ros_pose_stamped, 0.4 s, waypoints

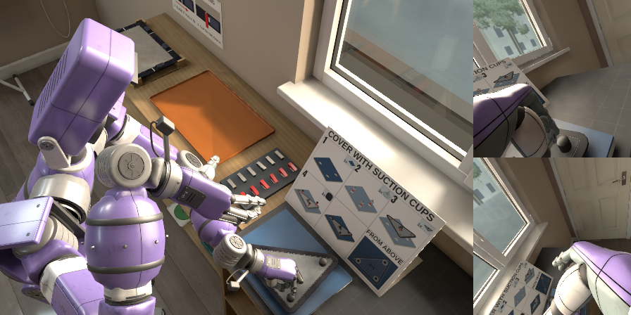R 438 -141 567, 45 67 -59, 68 -69 -25, 96, tips 15 -12 123, 21 106 124, 4 106 125, -13 107 122. L 583 -145 69, 36 -19 -91, -93 0 -37, 0, tips 21 -44 80, 17 -49 125, 6 -43 74, -10 -40 66. Base. Camera 448 -601 1195, -1 64 -77, 100 0 -1
right_pose: {position: {x: 0.4384, y: -0.1415, z: 0.5674}, orientation: {x: -0.843, y: -0.287, z: -0.363, w: 0.274}}
right_gripper: {position: 0.0960}
right_thumb: {thumb_x: 0.0149, thumb_y: -0.0120, thumb_z: 0.1231}
right_index: {index_x: 0.0211, index_y: 0.1056, index_z: 0.1242}
right_middle: {middle_x: 0.0039, middle_y: 0.1063, middle_z: 0.1253}
right_ring: {ring_x: -0.0125, ring_y: 0.1067, ring_z: 0.1216}
left_pose: {position: {x: 0.5833, y: -0.1454, z: 0.0695}, orientation: {x: -0.679, y: 0.703, z: -0.199, w: 0.067}}
left_gripper: {position: 0.0000}
left_thumb: {thumb_x: 0.0209, thumb_y: -0.0440, thumb_z: 0.0802}
left_index: {index_x: 0.0173, index_y: -0.0490, index_z: 0.1250}
left_middle: {middle_x: 0.0063, middle_y: -0.0435, middle_z: 0.0744}
left_ring: {ring_x: -0.0099, ring_y: -0.0402, ring_z: 0.0660}
base: {forward: 0.0000, left: 0.0000, turn_left: 0.000}

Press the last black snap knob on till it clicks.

right_pose: {position: {x: 0.4377, y: -0.1408, z: 0.5678}, orientation: {x: -0.843, y: -0.288, z: -0.363, w: 0.274}}
left_pose: {position: {x: 0.6508, y: -0.0766, z: 0.0844}, orientation: {x: -0.679, y: 0.704, z: -0.198, w: 0.066}}
left_thumb: {thumb_x: 0.0208, thumb_y: -0.0444, thumb_z: 0.0799}
left_index: {index_x: 0.0172, index_y: -0.0488, index_z: 0.1249}
left_middle: {middle_x: 0.0064, middle_y: -0.0434, middle_z: 0.0752}
left_ring: {ring_x: -0.0099, ring_y: -0.0402, ring_z: 0.0659}
base: {forward: 0.0000, left: -0.0001, turn_left: 0.000}
